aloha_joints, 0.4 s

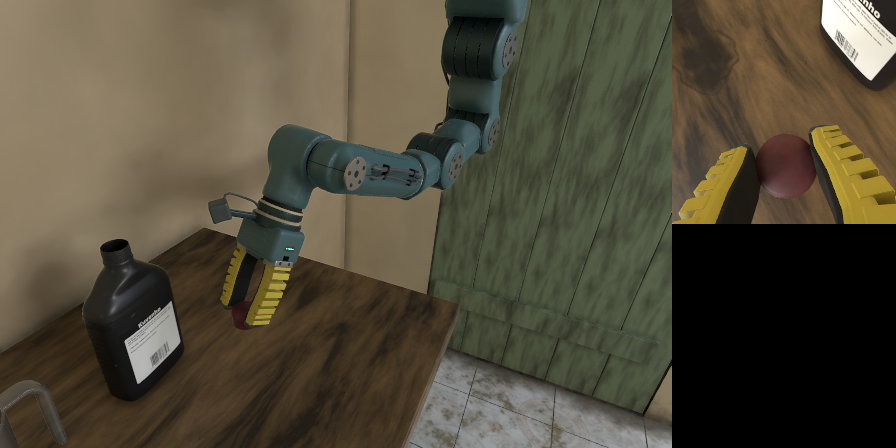R joints -15 -10 78 43 -2 -81 5, 530 73 993, 49 9 -87, 18 -98 0, 36. Torso joints 341. Base. Camera 701 519 1389, -52 -70 -48, -81 59 1
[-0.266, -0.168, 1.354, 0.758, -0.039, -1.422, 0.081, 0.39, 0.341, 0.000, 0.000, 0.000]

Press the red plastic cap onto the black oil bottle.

[-0.187, 0.044, 1.401, 0.690, 0.010, -1.617, -0.015, 0.29, 0.341, 0.000, 0.000, 0.000]
